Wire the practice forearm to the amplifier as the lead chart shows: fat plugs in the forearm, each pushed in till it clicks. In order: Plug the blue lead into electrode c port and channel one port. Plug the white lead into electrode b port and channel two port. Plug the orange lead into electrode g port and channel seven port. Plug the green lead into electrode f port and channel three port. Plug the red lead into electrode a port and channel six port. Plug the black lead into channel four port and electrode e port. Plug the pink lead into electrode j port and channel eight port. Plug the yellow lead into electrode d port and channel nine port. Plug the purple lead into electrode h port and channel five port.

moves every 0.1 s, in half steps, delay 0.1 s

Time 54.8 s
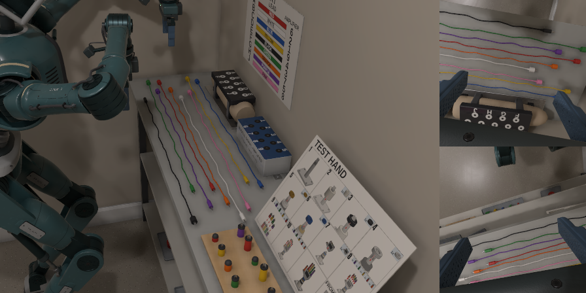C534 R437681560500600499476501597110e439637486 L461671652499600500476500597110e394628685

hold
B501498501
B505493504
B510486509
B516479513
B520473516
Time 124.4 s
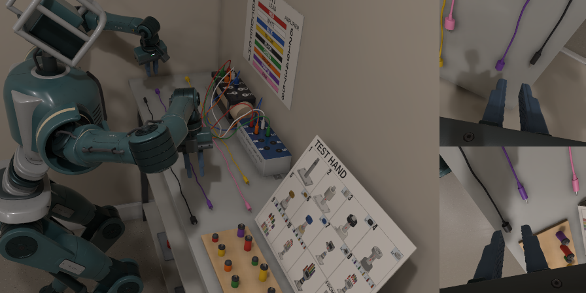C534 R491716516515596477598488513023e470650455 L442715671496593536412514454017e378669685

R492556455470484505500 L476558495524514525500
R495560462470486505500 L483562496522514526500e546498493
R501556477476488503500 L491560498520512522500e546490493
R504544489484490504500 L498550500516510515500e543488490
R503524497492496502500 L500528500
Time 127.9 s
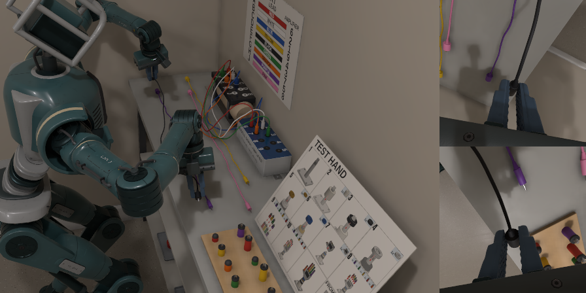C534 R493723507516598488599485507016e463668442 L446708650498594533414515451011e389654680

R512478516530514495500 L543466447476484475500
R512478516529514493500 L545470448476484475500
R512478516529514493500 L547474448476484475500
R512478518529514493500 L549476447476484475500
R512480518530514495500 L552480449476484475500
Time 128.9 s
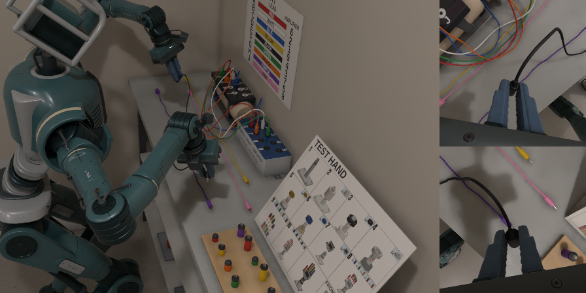C534 R499711516529590533594480471016e450678432 L473694623537593496443519420011e398653676

R518482523530514495500 L568494447475484473500e532502486
R518482525530514495500 L573496450475484473500e534504486
R518482527532514495500 L577498449476484475500e541506482
R520482526531514493500 L580502448476484475500
R523480529529514493500 L586506447476484475500
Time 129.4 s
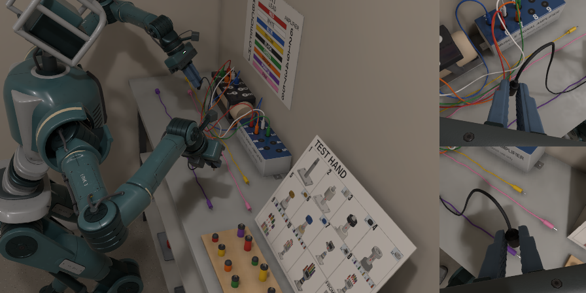C534 R504707522539576551588486455016e446681430 L491693610558580484459512409011e408654672

R524480533530514495500 L593510448478484474500
R529482536530514495500 L597516449481486480500
R534482539529514493500 L597520449486490485500
R532482542525512494500 L596524453491494490500e567522443
R527484539521510495500 L597530457e565520436
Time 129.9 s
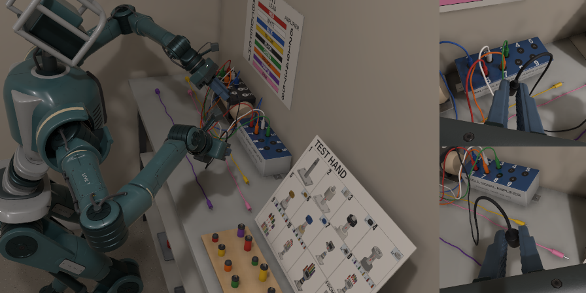C534 R512701533551556565580496440016e449680432 L518696594575563479473500404011e428660659

R521488528516506496500 L595536459e560524433
L592542462
L587548467
L582556471
L566556476
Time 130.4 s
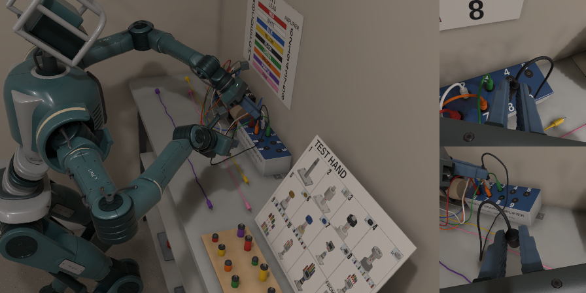C534 R516699538555550567578500437016e452678433 L540706585575562479474500404011e440667644

L548550485
L527534494
hold
hold
hold
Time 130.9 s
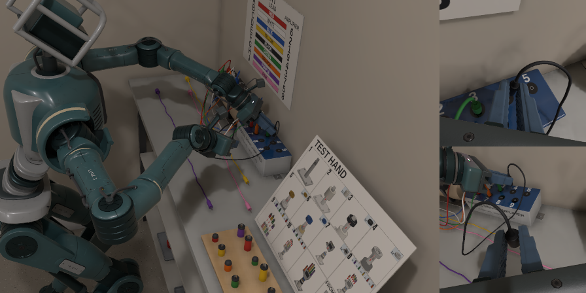C534 R516699537555550567578500437016e452678433 L550716581576562479474500404011e446675633

hold
hold
L500508502498498499500
L500514502496498499500
L500516502496500499500
L500512500
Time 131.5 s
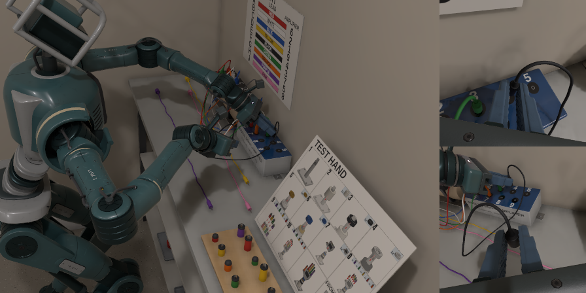C534 R516699537555550567578500437016e452678433 L550717581576561479474499403011e446676634

L500510500
L500510500
L500518500
L500524500
L500530500501500504500
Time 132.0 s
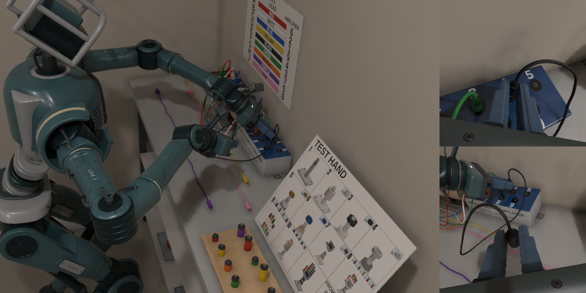C534 R515699537555549567578500437016e452678433 L550720581577560478474498403011e446678634

L500534500499500506500
L498538500500500508500
L498542500500500510500
L496536501
R504502501 L494534501
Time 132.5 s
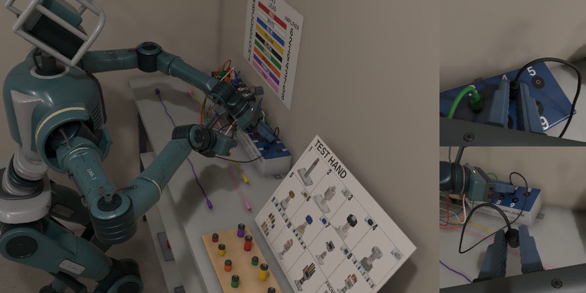C534 R515699537555549567578499437016e452678433 L551723581576561478474497404011e446680634

L496524501502500508500
L498514500503500505500
L498508500503500503500
L500502500502500501500
hold
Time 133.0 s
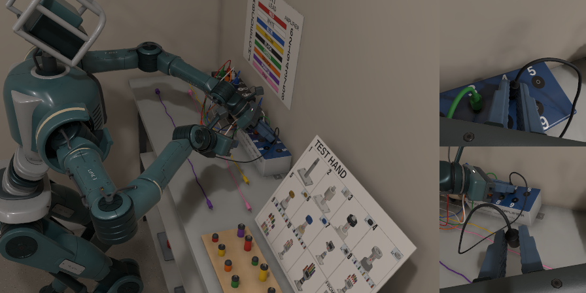C534 R516699538555550567578500437016e452678433 L551723581576561478474498404011e446679634

hold
L498502500500498500510
L498502500500498500507
L500500500500500500500
hold
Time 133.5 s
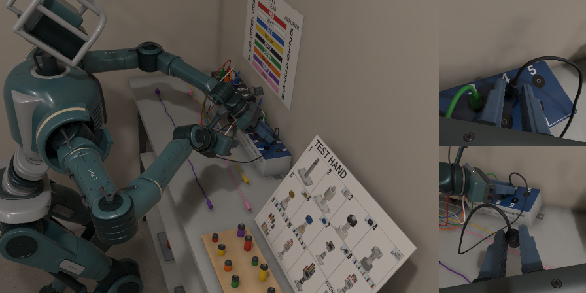C534 R516699538555550567578500437016e452678433 L550723581576561479474499403020e446679634

L498494500
L487472505
R499498502 L472444511e485456532
R492492518 L451426518
R486486538 L436422525
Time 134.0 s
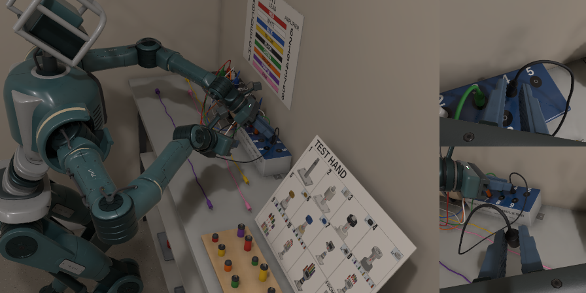C534 R516699538555550567578500437016e452678433 L548717582576561479474499403018e445675637

R477480561499500502500e547452534 L426426534
R471476579 L419436541
R467472590 L417446550
R467476596 L417454556500502502500
R468478600 L416464563506506509500e429468564
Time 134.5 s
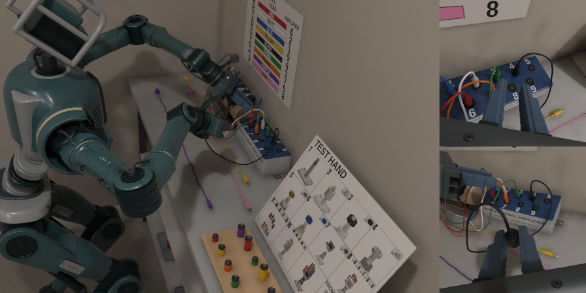C534 R510694554554550567578500437016e465666444 L528699592577561479474499403018e432663655

R468480602500500500500e562440600 L415470569513510513500
R470484601e552440607 L419476576519514518500
R475486602 L422484582519516520500
R478490602 L425490585522518524500
R481492603500500500500e529472614 L430496588524520525506
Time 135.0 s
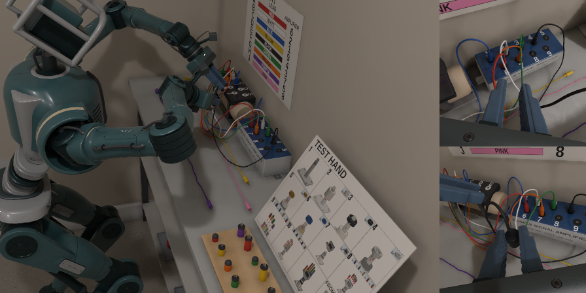C534 R501688584554550567578500437016e482649476 L505691613566573480464507407018e410656672

R488496606e521476616 L436502589524520525500
R494498606e512484614 L442508587524520525500
R502502606e509496609 L448512586525520527500
R510506604e504506604 L454514585525520527500
R522512602e500514598 L460518583524520525500
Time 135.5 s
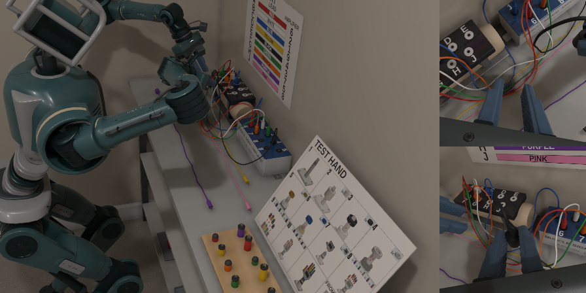C534 R500688612555550567578500437016e485646506 L489692635544589488445516418024e399656677

R535518597e498522591 L463522580526520525500
R549524589e498530581 L469524577526518525500
R564530580e498538570 L473528576524518525500
R575536567e499544560 L476532575524518525500
R583542555e500548551 L480534572526520525500
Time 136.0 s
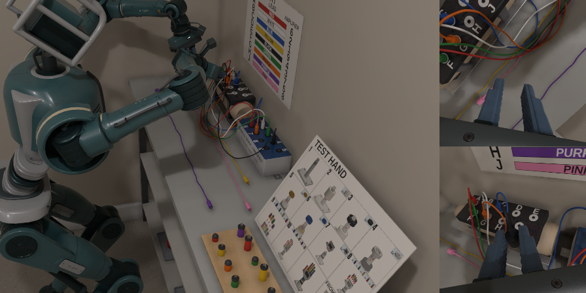C534 R509693634554550567578500437016e485651523 L481698654525597501430519431024e398657678

R585550540501500498500e500550543 L485536567526520525500
R580554527 L486542565524518525500
R565548516 L490546564524518525500
R547536508 L494550561524518525500
R525518500 L497554556526518523500
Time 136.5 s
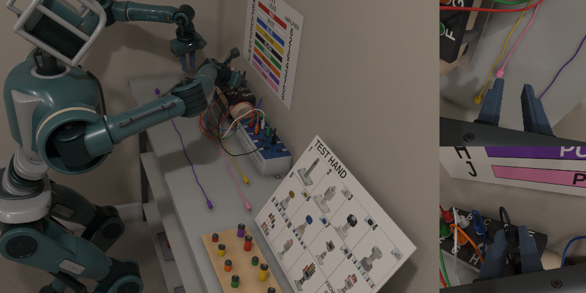C534 R528706645555550567578500437016e484664535 L477708672504598520415514449024e401658677

R510508498 L500562553526518523500
L505570546524520523500
L507576539524518523500
L508572527519516518500
L509558514513512513500
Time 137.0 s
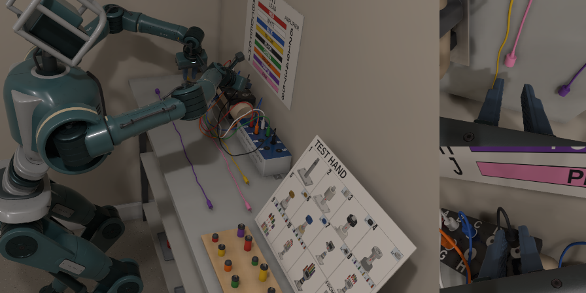C534 R531709645555550567578500437016e484666536 L477725685489590542406503467024e410664674

L505534505508506506500
hold
L500500500
hold
R500502500
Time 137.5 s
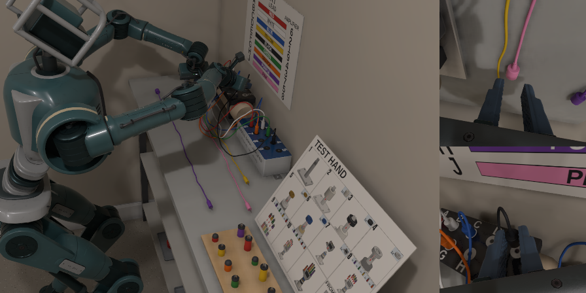C534 R531709645555550567578500437016e485666536 L478733687486587548404500472024e414667673

R498512500502500500500
R497522503
R499520502502500500500
R500512500
R500510500
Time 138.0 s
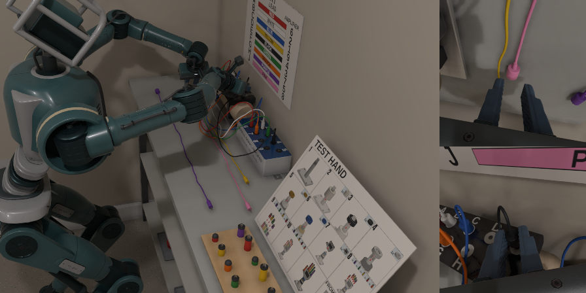C534 R531712645555549568578500437016e485669536 L478733687486587548404500472024e414667673

R500512500
R500514500
R500518500
R502526500499500502500
R502530500497500505500
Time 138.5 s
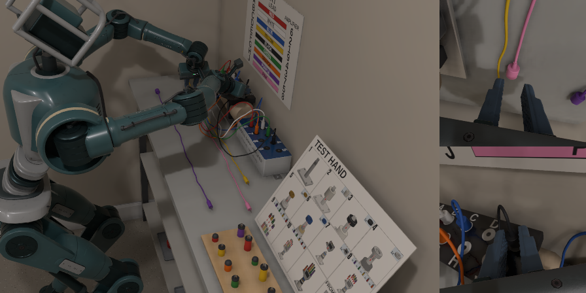C534 R531714645555548568578500437016e485670536 L478733687486587548404500472024e414667673

R502536500496500507500
R502540501494500508500
R500534500
R500532498
R500522498495502503500e497498505
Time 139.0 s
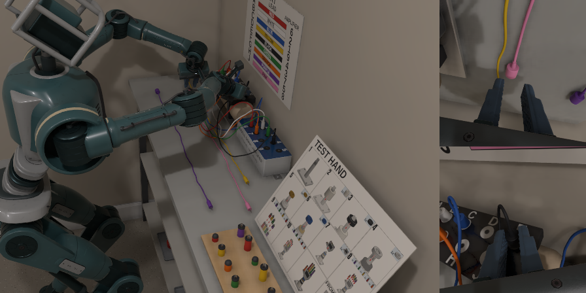C534 R531716645554549568578501437016e485672536 L478733687486587548404500472024e414667673

R500512500496502501500e497496505
R500506500498502500500e498496500
R500502500500500500500e499494504
R502500500e499494504
Re500500502
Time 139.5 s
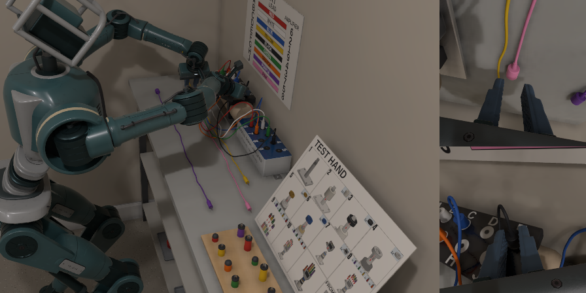C534 R531716645555549568578501437016e485670536 L478733687486587548404500472024e414667673

hold
hold
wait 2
R500500500500500500510
R500500500500500500507
hold
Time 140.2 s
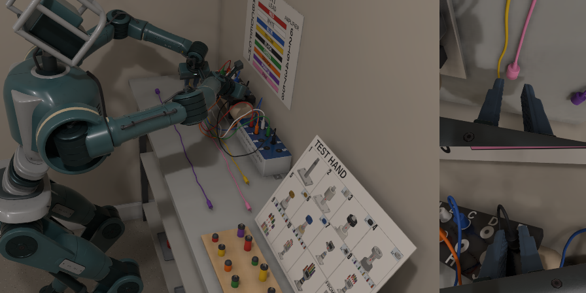C534 R531716645555549568578501437023e485670536 L478733687486587548404500472024e414667673

hold
R495486495
R485460481
R473438463
R461428445
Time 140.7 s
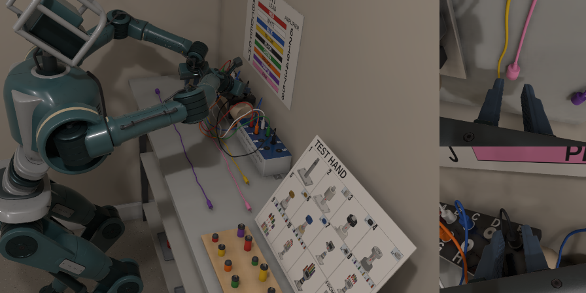C534 R529710642555549568578501437023e486668534 L478733687486587548404500472024e414667673

R456432432e509438426
R455440420498500500500
R457452411
R459460405496500501500
R464470399490496502500e490458406
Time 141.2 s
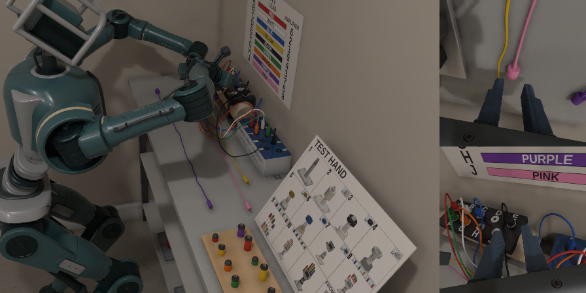C534 R518694623555549568577500437023e488654514 L478733687486587548404500472024e414667673

R468478397481492505500e480452406
R473484393473488506500e473456410
R479490392466486506500
R485496393463484507500
R491502397463484507500
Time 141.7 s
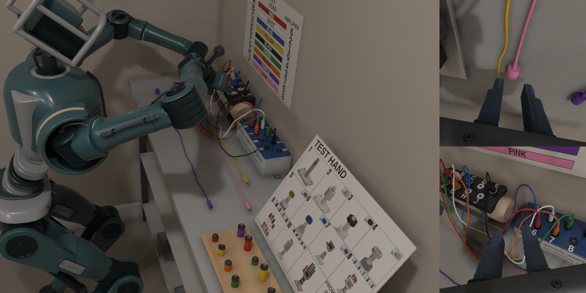C534 R511689595547564560583491445023e483644489 L478733687486587548404500472024e414667673

R496508404463484509500
R497510408463484509500
R502512413463484507494e485500462
R505516417463486507500e487498472
R508518420463486507500e491500479
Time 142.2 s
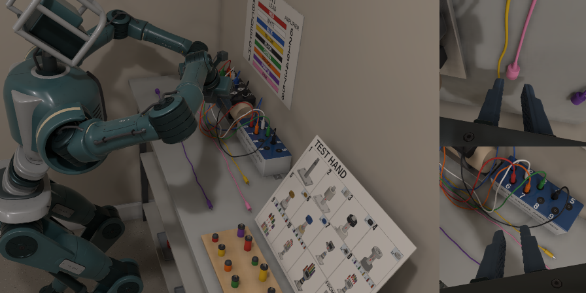C534 R510691571536584542590480462017e478643474 L478733687486587548404500472024e414667673

R511520424463486507500e495502487
R514522427463484507500e496502493
R515526431463484509500
R516526435465486508500
R516530435464486506500
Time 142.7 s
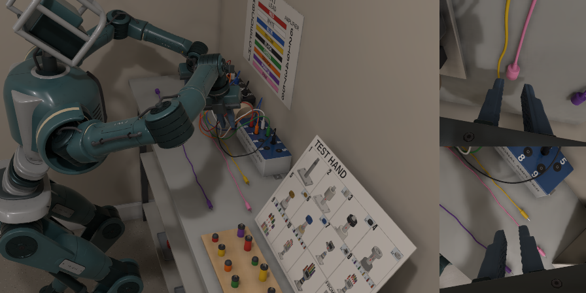C534 R513696551525595516596478482017e477644470 L478733687486587548404500472024e414667673

R517532439464486504500
R519532442463486507500
R522536446463486507500
R521538448464486506500e509498521
R521542450464486506500
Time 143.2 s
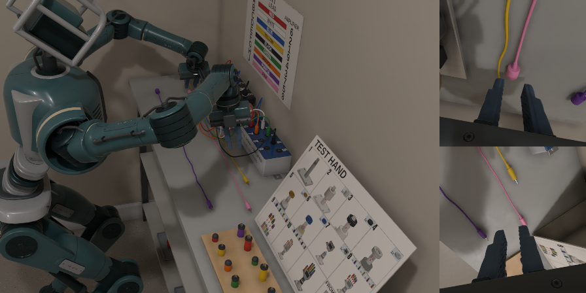C534 R518705536519597487598481502017e479645473 L478733687486587548404500472024e414667673

R522544454464486506500
R523550460464484506500
R524554462464484504500
R525562465464486504500
R524568472464486506500e529536545
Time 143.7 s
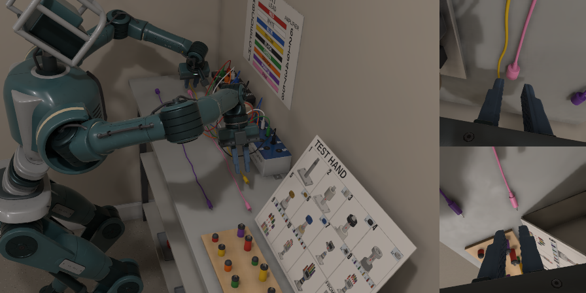C534 R524718524518589459597490520017e483648480 L478733687486587548404500472024e414667673

R520570481468488505500e529544545
R514564491474490504500e524542542
R510544498484492502500
R504520501
hold
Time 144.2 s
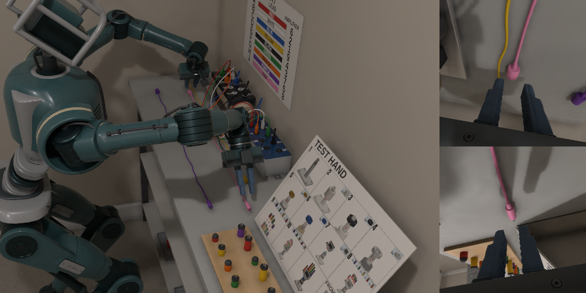C534 R528733521519579441595500531017e489657490 L478733687486587548404500472024e414667673

R500500500500500500500
hold
hold
R500510498500502500500 L501512504489498496500
R501522496500504500500 L499524506478496493500
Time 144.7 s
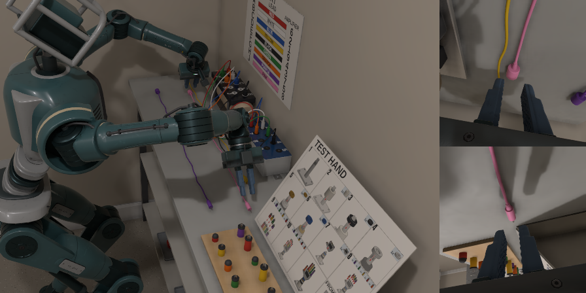C534 R528733521519579441595500531017e489657491 L478733687486587547404500472024e414667673

R503528495500506500500 L498532511473494492500
R503526495 L500532508475496491500
R503524495500502500500 L499528504485498495500
R501524498e506522499 L500524500
R500520500e505524497 L502518500498500500500
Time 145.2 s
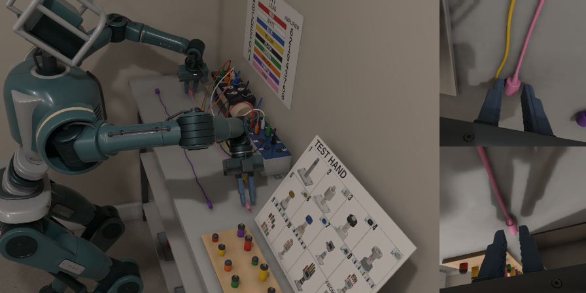C534 R529740520517579441596500527017e491662492 L478741689490595530405500469024e410672676

R500514500e503518495 L500512500
Re501510498 L498506500
hold
L498506500500500500500
R500500500500500500483 L498506500500500500476
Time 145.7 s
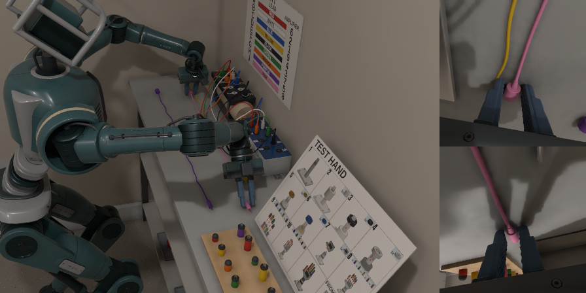C534 R529742520517579441596500527017e491665491 L478743689490595530405500469024e411673676

hold
hold
hold
R500496502 L498500500
R499478504 L499480496e501486498
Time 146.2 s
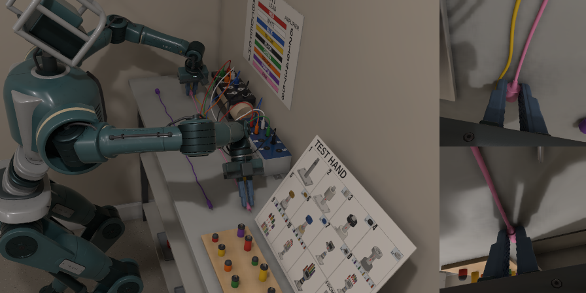C534 R529742520517579441596500527010e491664491 L478743689491595530405501469016e410673676

R498458511504502499500 L504452489e503474495
R499440521514506497500 L515422478495496495500e501464494
R500432529524512497500 L525408467489492488500
R502434534530514495500 L534404459484488483500
R505446538530514495500 L537410456481486480500
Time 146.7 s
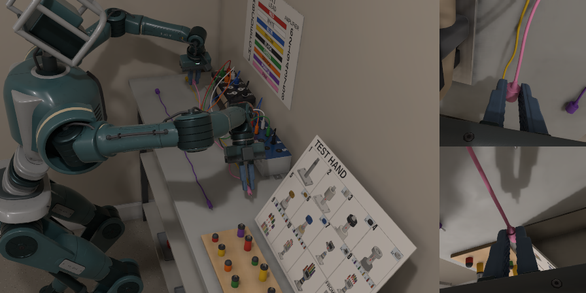C534 R528729525516585450598495521010e489659488 L482726684495597524406504465016e410666675

R505456540529514493500 L543418453478486476500
R505460540529514493500 L544426453476484477500
R505464540529514493500 L546436452476484475500
R505470540532514495500 L545444455476484475500
R506474542532514495500 L544452459476484475500
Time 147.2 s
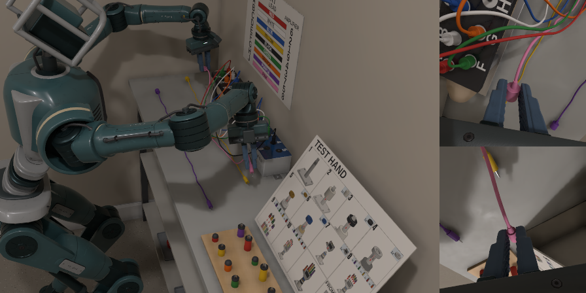C534 R530718535516595472599485506010e487655484 L494706671513599505414514450016e412661673

R508474541530514495500 L542458459476484475500
R508476541529514493500 L540464462478484474500
R508480541529514493500 L539468466478484474500
R508482541529514493500 L537474467476484475500
R508486541530514495500 L536480469476484475500
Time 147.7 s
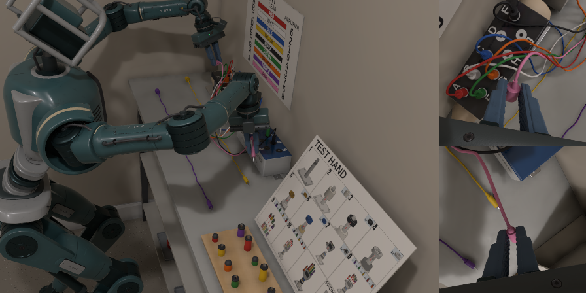C534 R532712546519598496597480488010e487655481 L505696661536593488427520435016e412660673

R508486541532512495500 L534484471476486475500
R508488541531514493500 L533484474478486474500e486512511
R508490541529514493500 L531490474478484474500e484512512
R508492543529514493500 L529494477476484475500e484514512
R510492541532514495500 L528498479476484475500e485524514
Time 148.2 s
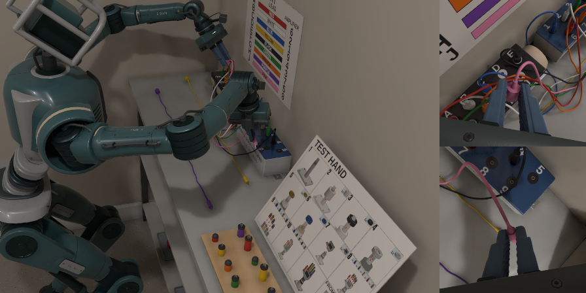C534 R534709557526595520594481471010e486657479 L513693654558578477442520421016e409664675

R510494541532514495500 L527500482476484475500e485526514
R510498541529514493500 L525504482478484474500
R510500543529514493500 L525508484478484474500
R510500543529512493500 L524512486476484475500
R511504540529514493500 L520516489476484475500
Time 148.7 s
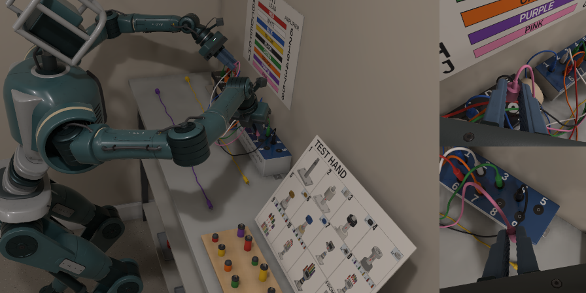C534 R537708568535585540588486454010e487660477 L520694649578557473459513410016e405670678

R513508540531514493500 L518524490476484475500
R513512538532514495500 L517530492478484476500
R513518538530514495500e505518505 L515546492481486480500
R513524538527514494500 L511556493486490483500
R512528534523510495500 L505560497491496490500
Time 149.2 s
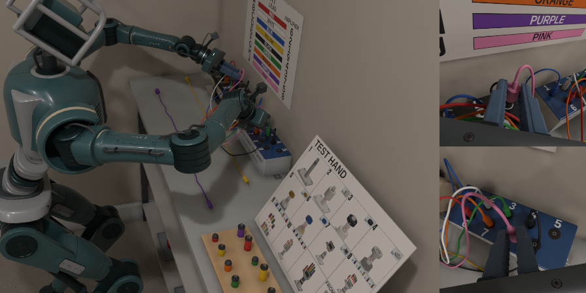C534 R540711579546569556580495441010e488665477 L525702647591535475473502404016e403677680

R510528526518506496500 L501552498
R507516513510504498500 L502540500
R503506503 L500530500
R500500500 L500516500
hold
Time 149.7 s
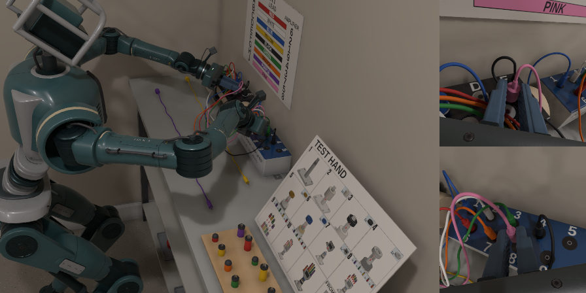C534 R542716583550561561577500437010e490670479 L525713646592531475474500403016e403686680

hold
hold
R500508500 L499502502496500501500
R500516500501500498500 L497498503494500499500
R500518500 L485498506
R501512498 L473498508
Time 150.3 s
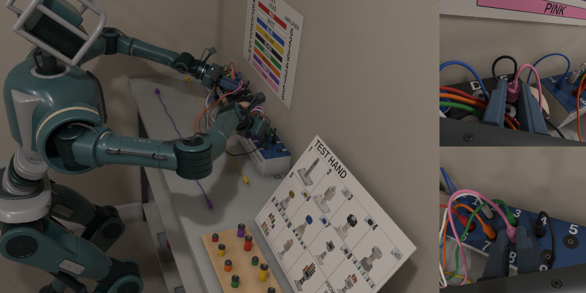C534 R541718583551561561577499437010e490672479 L525713647592530474474498404016e402686680

R500508500 L465498510e466502512
R500510500 L465498510500500498500e466496512
R500514500 L479498505
R500514500 L494498501500500500500
R500514500 L513498495
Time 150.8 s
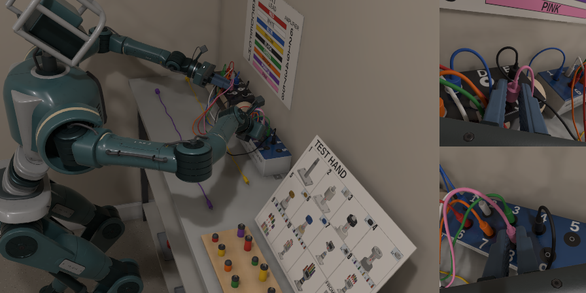C534 R541720583551560562578499437010e490673479 L517712649592529474474498403016e395686682

L525498494
L523500495
L514502499
L506506499
L502510500
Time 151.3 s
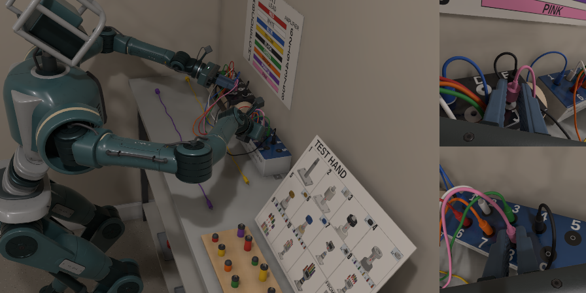C534 R541721583551560562578499437010e490674479 L521712648592529475474498403016e399686681

L500514500
L500516500
L502516500
hold
hold
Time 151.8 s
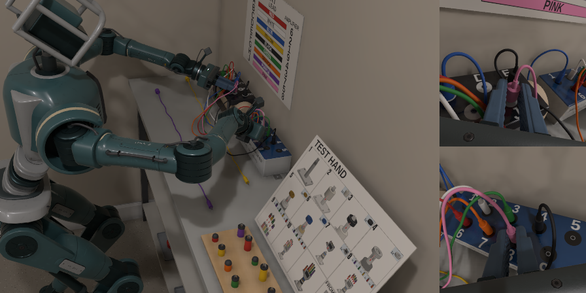C534 R541721583551560562578499437010e490674479 L521714647593528474474498403016e399688681

R502512500 L500514500
R502518500499500502500 L500516500
R501526498497500505500 L500524500499500506500
R500530498496502507500e501496506 L500532500498498509500
R500536498494502508500e502496508 L500538500498498511500
R499542496492500508500 L500544500499500513500
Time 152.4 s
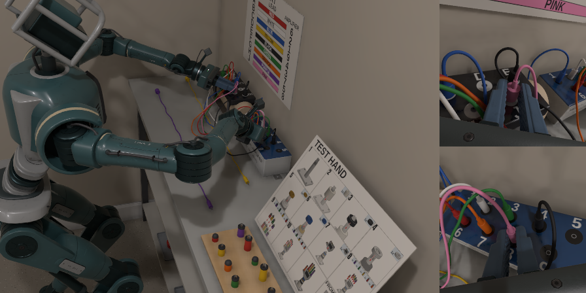C534 R541722583550560562577500437010e490674479 L521714648593528475475497403016e399688681

R499536496494500508500 L498544500
R499532494 L496536501
R499524496495500505500 L498526500502500508500
R500512498496500501500 L500514500501500504500
R502506500 L500508500
